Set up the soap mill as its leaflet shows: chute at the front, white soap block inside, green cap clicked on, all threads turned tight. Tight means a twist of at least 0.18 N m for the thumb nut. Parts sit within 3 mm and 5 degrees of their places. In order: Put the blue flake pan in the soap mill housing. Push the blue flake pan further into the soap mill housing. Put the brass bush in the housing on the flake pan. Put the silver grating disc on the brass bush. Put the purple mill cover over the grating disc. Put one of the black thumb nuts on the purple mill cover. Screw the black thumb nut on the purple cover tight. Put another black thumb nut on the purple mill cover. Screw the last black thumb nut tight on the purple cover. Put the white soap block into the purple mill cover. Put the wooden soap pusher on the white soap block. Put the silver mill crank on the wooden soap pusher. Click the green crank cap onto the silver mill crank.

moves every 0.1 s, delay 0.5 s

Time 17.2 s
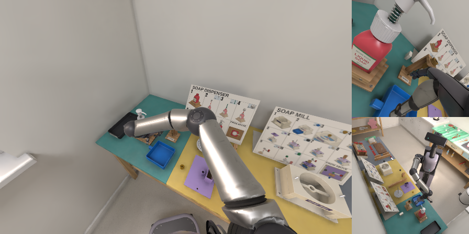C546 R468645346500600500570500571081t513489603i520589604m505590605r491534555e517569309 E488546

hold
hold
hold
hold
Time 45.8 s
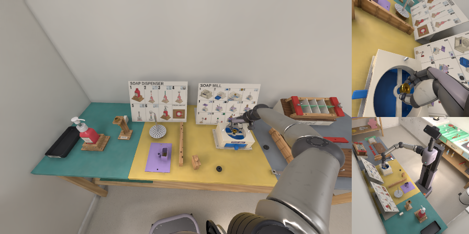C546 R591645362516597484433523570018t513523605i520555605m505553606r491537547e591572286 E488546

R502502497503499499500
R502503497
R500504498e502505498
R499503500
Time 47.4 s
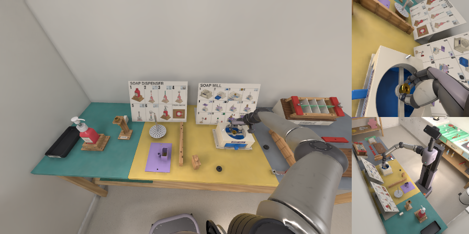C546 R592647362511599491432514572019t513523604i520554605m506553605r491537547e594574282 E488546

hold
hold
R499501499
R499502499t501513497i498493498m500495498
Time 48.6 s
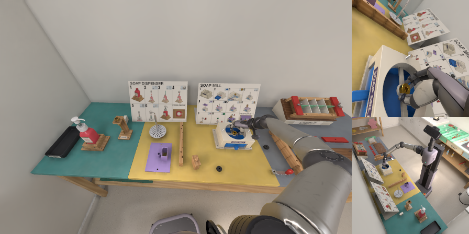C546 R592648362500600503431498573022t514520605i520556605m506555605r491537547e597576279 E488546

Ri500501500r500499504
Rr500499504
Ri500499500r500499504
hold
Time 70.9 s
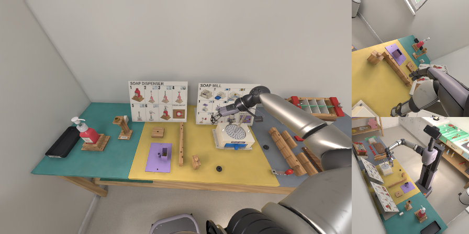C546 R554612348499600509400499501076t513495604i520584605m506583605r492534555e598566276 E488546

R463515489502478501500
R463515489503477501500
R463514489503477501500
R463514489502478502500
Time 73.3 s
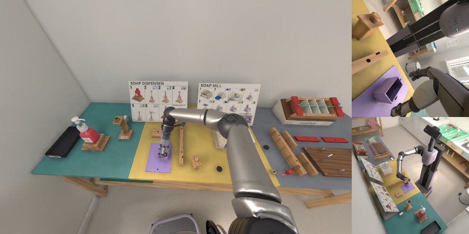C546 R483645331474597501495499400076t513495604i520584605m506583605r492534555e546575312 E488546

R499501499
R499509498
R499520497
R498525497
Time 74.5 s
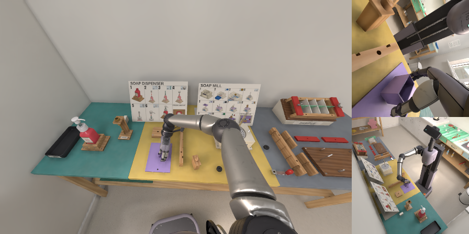C546 R482656330474597501495500400076t513495604i520584605m506583605r492534555e543581312 E488546

Rt500505500i500495500m500495500
Rt500506500i500495500m500495500
Rt500505500i500495500m500495500
Rt500501500i500495500m500495500
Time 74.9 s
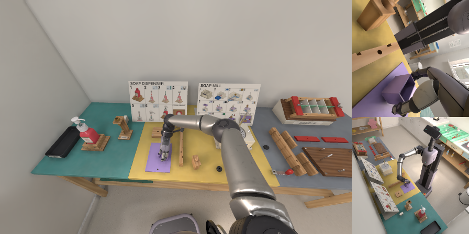C546 R482656330474597501495500400066t513500604i520579605m506579605r492534555e543581312 E488546

Rt500501500i500499500m499500500
Rt500514499i500494500m500495499r500500499
Rt502529496i499488499m500489497r500500498
Rt503537492i499483498m500484496
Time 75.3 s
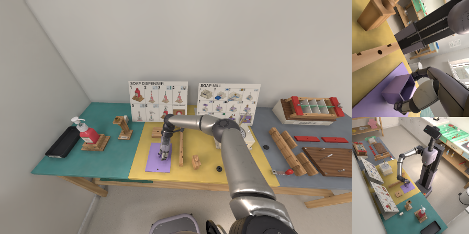C546 R482656330474597501495500400056t513505604i520573605m506573606r492534555e543581312 E488546

Ri499482498r500500498
Rt503536491i499480498m499482496r500500498
Rr500500498
Rr500500498
hold
Rr500500498
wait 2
Rr500501498
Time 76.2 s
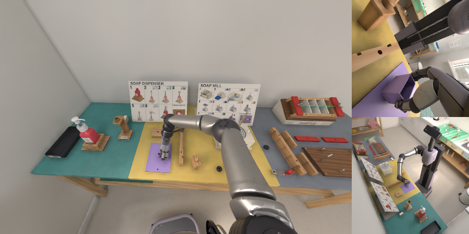C546 R482656331474597501495500400052t513508605i520572605m505572605r492534550e543581312 E488546

R500500498
hold
hold
Rr500501499
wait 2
R500488499
R500475499e508489500
R500459500500505500500e516480499
R500450500500510500500
R501444501500515501500
R503443502500518501500
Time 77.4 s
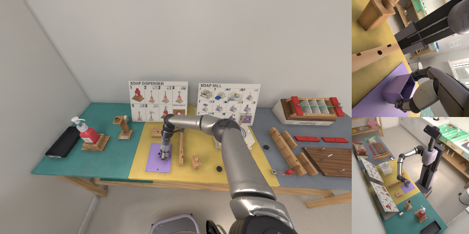C546 R482656330474597501495500400052t513508605i520572605m505572605r492536547e543580312 E488546

R506443505500520501500
R507444507500521501500
R509445509500521501500
R511446511500521501500e524480488
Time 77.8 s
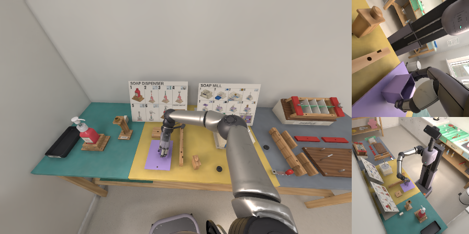C546 R483642331474597503488500401052t513508605i520572605m505572605r492536547e550572311 E488546

R513447513500521501500
R514448515500520501500
R513453515501519501500
R511460513501516500500
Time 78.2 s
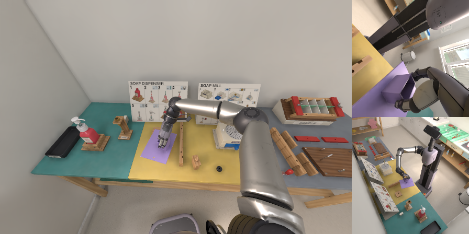C546 R485622333475596510464500407052t513508605i520572605m505572605r492536547e559562308 E488546

R507474508500511500500
R502486503500505500500
hold
hold
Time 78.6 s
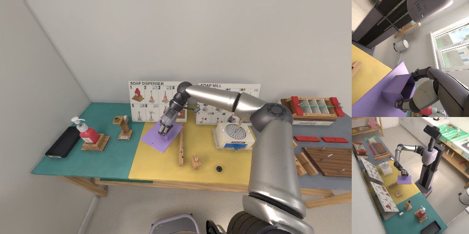C546 R490604339477596516442500419052t513508605i520572605m505572605r492536547e566555303 E488546

hold
B500499500
B502492503
R500499499 B505478508
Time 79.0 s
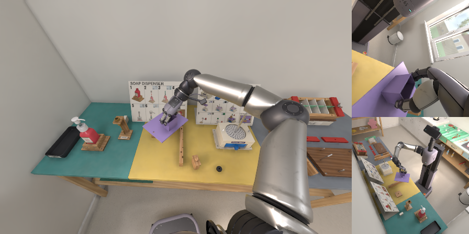C546 R492596342479596519432500426052t513508605i520572605m505572605r492536547e568552302 E488546

B509463514
B511452518
B513447519
B513448519
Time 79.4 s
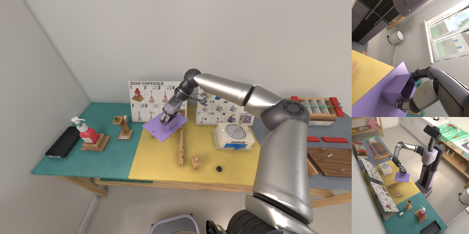C546 R492596342479596519432500426052t513508605i520572605m505572605r492536547e569553302 E488546

B511454517
B508464513
B505479508
hold
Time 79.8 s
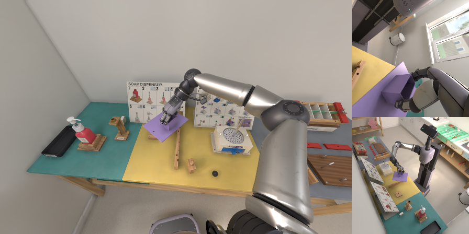C546 R492596342479596519432500426052t513508605i520572605m505572605r492536547e570553303 E488546

hold
hold
hold
hold
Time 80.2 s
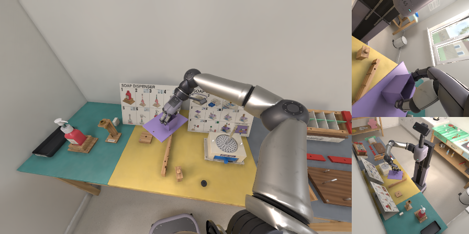C546 R492596341479596519433500426052t513508605i520572605m505572605r492536547e566552301 E488546

hold
hold
hold
R514495496501506500500
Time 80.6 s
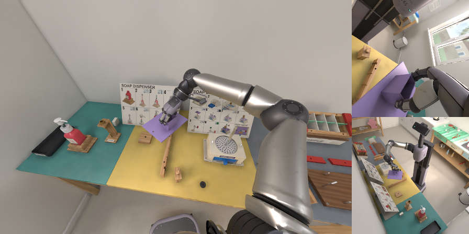C546 R492596342479596519433500426052t513508605i520572605m505572605r492536547e569553302 E488546

R530491494501511500500
R546488492501517501500
R552486490501519501500
R554485489501521501500t501536491i498480497m500482497r500501500
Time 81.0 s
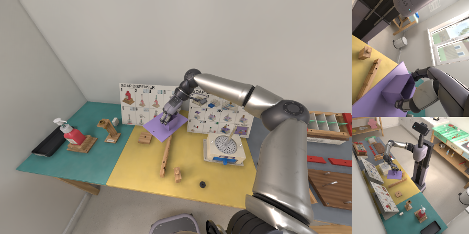C546 R492596342479596519433500426052t513508605i520572605m505572605r492536547e568553301 E488546

R554485489501521500500
R554486490500521500500
R555486490500521500500
R555486491501521500500
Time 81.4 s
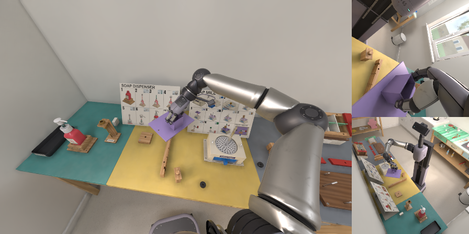C546 R503593340482596523423500437052t513508605i520572605m505572605r492536547e581552293 E488546

R555486490501521500500
R555487490501521500500
R555487491501521500500t504536491
R556488491501521500500
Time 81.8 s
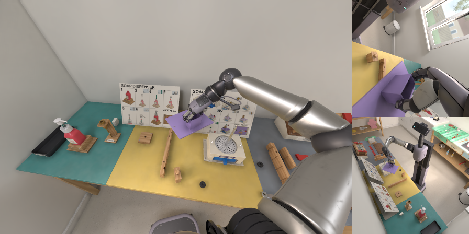C546 R523589337488595528409500459052t512508605i520572605m506572606r492537547e595557278 E488546

R556490491501521500500
R550496492500519499500
R542502494500516499500
R526512496500510499500
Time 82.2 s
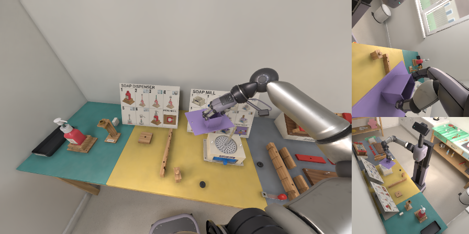C546 R543584334495595531401500483052t512508605i520572605m506572606r492537547e603568266 E488546

R512519498
R502516499
hold
hold
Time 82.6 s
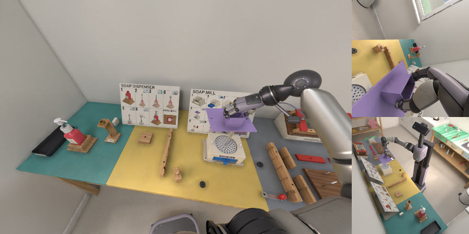C546 R563582332502595533400500508052t513508605i520572605m506572606r492537547e605578258 E488546

hold
hold
hold
hold
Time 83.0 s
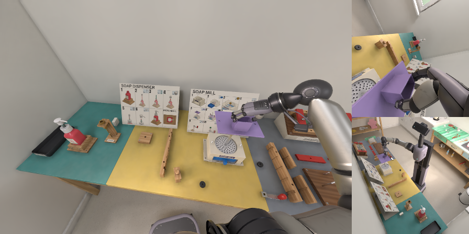C546 R568588331505595532401500514052t513508605i520572605m506572606r492537547e605582255 E488546

R498499500
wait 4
R500501500501500500500
R502503499502500500500
R503504499503500500500e501504492
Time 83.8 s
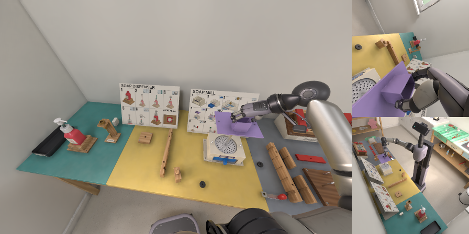C546 R568588331505595532401500514052t513508605i520572605m506572606r492537547e605581255 E488546

R503504499503500501500
R502504499
R501503499502500500500
R500503499
hold
R499502500
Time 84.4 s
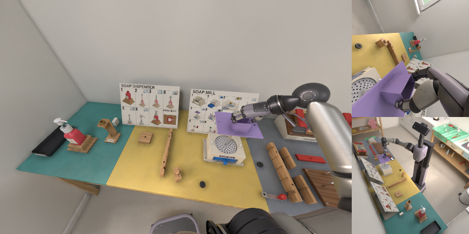C546 R569589331505594534401500514052t513508605i520572605m506572606r492537547e606583253 E488546

R499503500
R499504500
R499505500
R498505499t504536491m499482496
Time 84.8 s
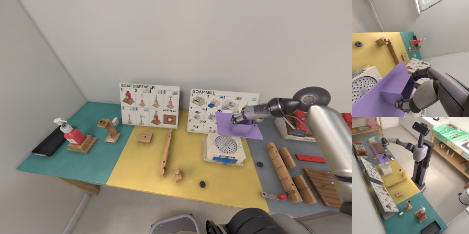C546 R569591331504593536401499514052t513508605i520572605m506572606r492537547e606584252 E488546

R498505499
R499505499
R499505500
R499505500
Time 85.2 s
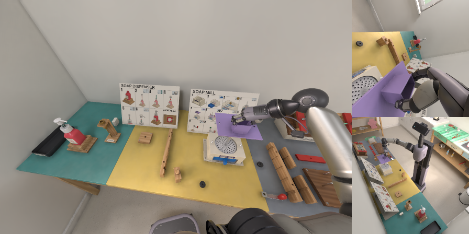C546 R569592331504593536401499514052t513508605i520572605m506572606r492537547e606584251 E488546

R499505500
R499505499
R499505499
R498505499
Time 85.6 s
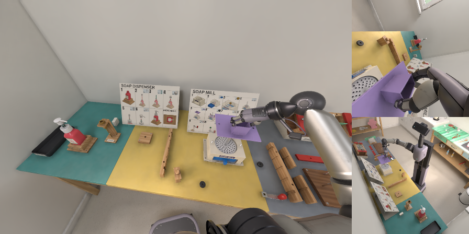C546 R569594331504593536401499514052t514507605i520572605m506572606r492537547e605585251 E488546

R498505500
R499504500
Rt501536491
hold
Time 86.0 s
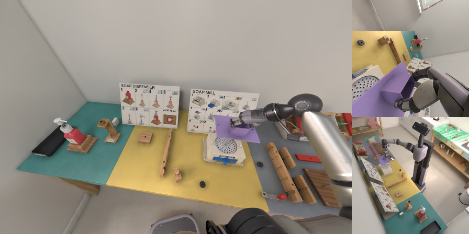C546 R569597331504593536401499514052t514507605i520572605m506572606r492537547e605586250 E488546

hold
R499510499
R499523499
R499535500
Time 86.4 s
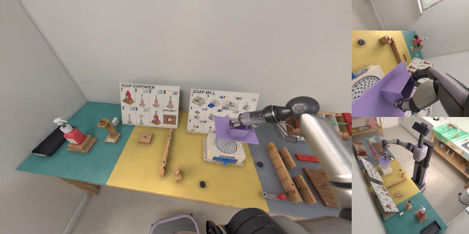C546 R569599331504593536401499514052t514507605i520572605m506572606r492537547e605587249 E488546

R498539500500500501500
R498542500
R499542499
R499539499
